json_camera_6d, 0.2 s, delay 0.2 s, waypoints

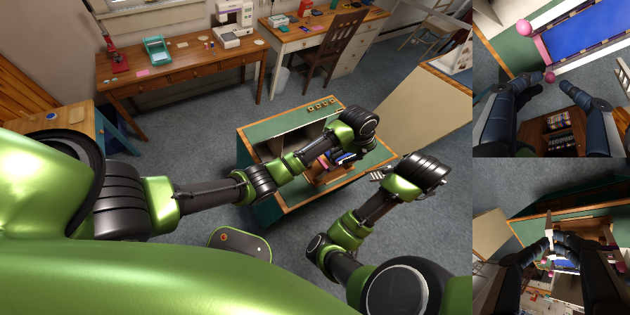R 576 56 611, 24 21 95, -93 34 16, 2, tips 0 -10 145, 12 8 147, -12 9 146. L 417 13 664, 0 50 87, 99 9 -5, 25, tips 0 22 145, 12 -21 147, -12 -20 147. Base. Camera 835, 0 -49 -87
{"right": {"position": [0.576, 0.056, 0.611], "rotation": [0.284, 0.917, -0.280, -0.928, 0.337, 0.161], "gripper": 0.002, "thumb": [0.000, -0.010, 0.145], "index": [0.012, 0.008, 0.147], "middle": [-0.012, 0.009, 0.146]}, "left": {"position": [0.417, 0.013, 0.664], "rotation": [0.106, -0.864, 0.492, 0.994, 0.092, -0.054], "gripper": 0.025, "thumb": [0.000, 0.022, 0.145], "index": [0.012, -0.021, 0.147], "middle": [-0.012, -0.020, 0.147]}, "base": [0.000, 0.000, 0.000]}

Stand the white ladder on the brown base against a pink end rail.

{"right": {"position": [0.636, -0.049, 0.670], "rotation": [0.281, 0.877, -0.389, -0.922, 0.359, 0.142], "gripper": 0.000, "thumb": [0.000, -0.001, 0.141], "index": [0.012, 0.001, 0.144], "middle": [-0.012, 0.003, 0.144]}, "left": {"position": [0.357, -0.049, 0.676], "rotation": [-0.023, -0.900, 0.435, 0.996, -0.060, -0.071], "gripper": 0.026, "thumb": [0.000, 0.022, 0.146], "index": [0.012, -0.021, 0.147], "middle": [-0.012, -0.021, 0.147]}, "base": [0.000, 0.000, 0.000]}
